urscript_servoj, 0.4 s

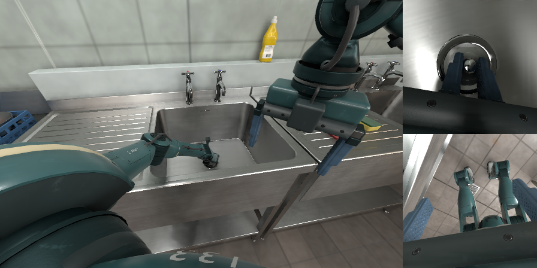R joints 122 10 -91 96 -59 91 -94, 351 37 1125, 0 0 -100, 0 -100 0, 110. L joints 58 29 -99 39 58 -25 53, 632 355 646, 54 11 -84, 23 -97 2, 19. Torso joints 383. Camera 100 50 1323, 64 45 -62, 58 -82 0
servoj([2.1207, 0.1690, -1.5930, 1.6756, -1.0249, 1.5854, -1.6361]) # right
rq_move(0) # right
servoj([1.0039, 0.5102, -1.7339, 0.6885, 1.0142, -0.4348, 0.9178]) # left
rq_move(210) # left
set_torso([0.383])

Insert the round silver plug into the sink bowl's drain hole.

servoj([2.1190, 0.1676, -1.5939, 1.6720, -1.0254, 1.5858, -1.6384]) # right
servoj([0.9850, 0.4722, -1.7237, 0.6122, 1.0665, -0.4105, 0.8520]) # left
rq_move(255) # left
